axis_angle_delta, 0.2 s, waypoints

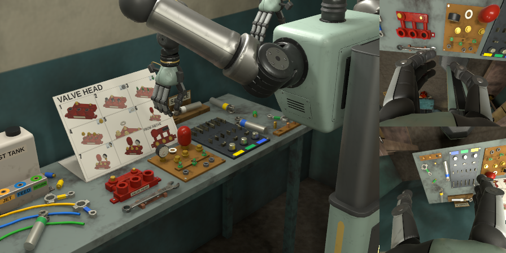R 476 -241 396, 0 0 -100, 0 100 0, 126, tips 0 -75 145, 23 74 147, 0 74 147, -23 74 147. L 459 246 250, 1 2 -100, 6 -100 -2, 28, tips 0 24 144, 23 -22 147, 0 -22 147, -23 -22 147. Base. Camera -693 1105 873, 70 -57 -43, -64 -77 -3

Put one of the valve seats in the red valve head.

right position: -0.1 -0.1 0.0; rotation: 0.47 -0.88 0.05 0.1; ring: 0.0 0.0 0.0
left position: -1.2 -1.6 -5.2; rotation: -0.08 -0.04 1.00 2.8; gripper: 2.8; thumb: 0.0 0.1 0.0; index: 0.0 0.0 0.0; middle: 0.0 0.0 0.0; ring: 0.0 0.0 0.0
base: 0.0 -0.1 0.0
